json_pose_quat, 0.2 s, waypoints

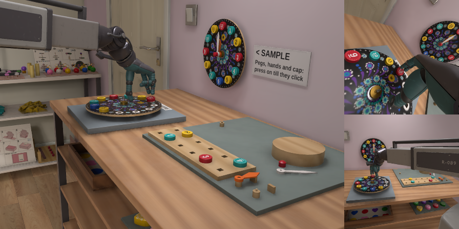R 737 308 79, 9 -5 -99, 96 26 8, 80, tips 15 0 122, 24 94 122, 6 95 123, -9 31 79, -18 32 70. Base. Camera 137 -738 350, 55 79 -27, 82 -57 2
{"arm": {"position": [0.737, 0.308, 0.079], "rotation": [0.051, 0.610, 0.791, 0.010], "gripper": 0.080, "thumb": [0.015, 0.000, 0.122], "index": [0.024, 0.094, 0.122], "middle": [0.006, 0.095, 0.123], "ring": [-0.009, 0.031, 0.079], "little": [-0.018, 0.032, 0.070]}, "base": [0.000, 0.000, 0.000]}

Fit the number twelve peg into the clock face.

{"arm": {"position": [0.736, 0.308, 0.068], "rotation": [0.071, 0.609, 0.790, 0.019], "gripper": 0.079, "index": [0.024, 0.095, 0.122], "ring": [-0.009, 0.031, 0.077], "little": [-0.018, 0.033, 0.071]}}
